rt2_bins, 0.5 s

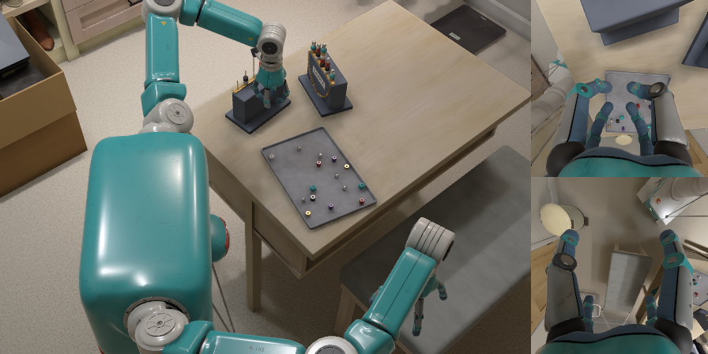R 527 -178 302, 0 0 -100, 0 100 0, 126, tips 0 -73 123, 72 0 123, 0 72 123, -72 0 123. L 308 531 181, 0 0 -100, 33 94 0, 32, tips 0 23 124, 23 0 123, 0 -22 123, -23 0 123. Base. Camera 173 -791 1514, 6 61 -79, 100 -8 1

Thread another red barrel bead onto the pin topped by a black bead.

0 128 128 128 128 128 128 0 128 128 128 128 128 128 128 128 128 128 128 128 187 70 91 128 128 91 189 128 128 128 128 128 128 128 128 128 128 128 128 128 128 128
